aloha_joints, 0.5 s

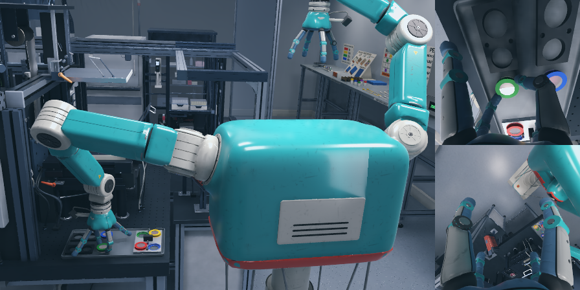R joints 141 52 -82 77 140 -115 -24, 330 -131 617, 0 0 -100, 0 100 0, 126, tips 0 -73 123, 72 0 123, 0 72 123, -72 0 123. L joints 70 94 -116 111 -97 38 64, 295 507 19, 0 -1 -100, 84 54 0, 35, tips 0 24 123, 93 0 111, 0 -24 123, -92 0 112. Torso joints 448. Base. Camera -838 365 740, 93 -17 -32, -17 -99 4
[1.217, 1.646, -2.029, 1.946, -1.698, 0.663, 1.121, 0.28, 0.000, 0.024, 0.123, 0.093, 0.000, 0.111, 0.000, -0.024, 0.123, -0.092, 0.000, 0.112, 2.469, 0.901, -1.430, 1.336, 2.441, -2.012, -0.410, 1.00, 0.000, -0.073, 0.123, 0.072, 0.000, 0.123, 0.000, 0.072, 0.123, -0.072, 0.000, 0.123, 0.448, 0.000, 0.000, 0.000]

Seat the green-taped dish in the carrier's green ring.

[1.251, 1.687, -2.010, 1.984, -1.686, 0.717, 1.105, 0.16, 0.000, 0.020, 0.122, 0.086, 0.000, 0.116, 0.000, -0.017, 0.121, -0.084, 0.000, 0.117, 2.469, 0.901, -1.430, 1.336, 2.441, -2.012, -0.410, 1.00, 0.000, -0.073, 0.123, 0.072, 0.000, 0.123, 0.000, 0.072, 0.123, -0.072, 0.000, 0.123, 0.448, 0.000, 0.000, 0.000]
